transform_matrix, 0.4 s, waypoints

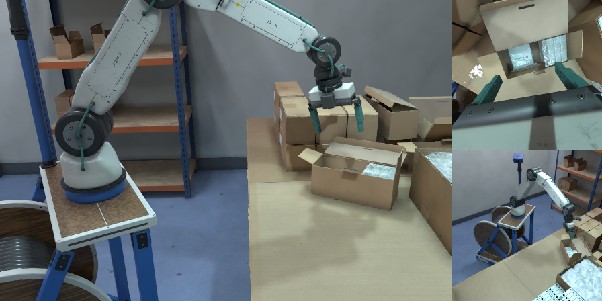R 869 -317 202, 22 -10 -97, 52 -83 20, 110. Camera 105 -1205 608, 39 84 -38, 90 -44 -4
matrix: 0.825 0.521 0.219 0.869 0.549 -0.830 -0.098 -0.317 0.130 0.201 -0.971 0.202; gripper: 0.110

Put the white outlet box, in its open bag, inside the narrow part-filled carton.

done
